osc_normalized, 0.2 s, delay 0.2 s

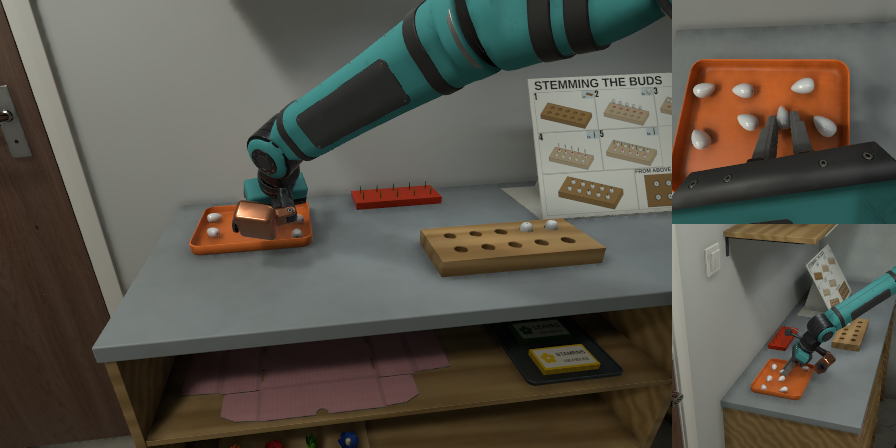R 851 224 811, 57 -3 -82, -5 -100 1, 18. Camera 107 411 1155, 82 -37 -43, -42 -91 -3

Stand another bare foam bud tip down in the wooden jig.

[0.000, 0.000, 0.000, 0.010, -0.003, 0.000, 0.78]
